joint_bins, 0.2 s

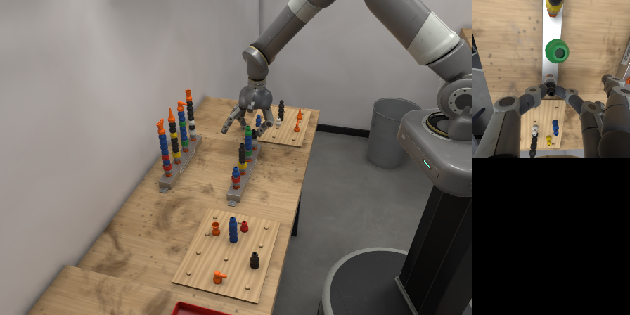R joints 33 44 -7 96 -1 44 -34, 526 -365 104, 5 -1 -100, 92 -40 5, 11, tips 0 -19 176, 30 101 173, 0 16 178, -30 100 173. Torso joints 805. Base. Camera 708 776 840, -8 -80 -60, -99 12 -2

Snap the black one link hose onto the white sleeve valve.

128 130 128 127 128 127 128 16 128 123 130 128 131 126 128 136 130 128 132 126 128 128 128 128
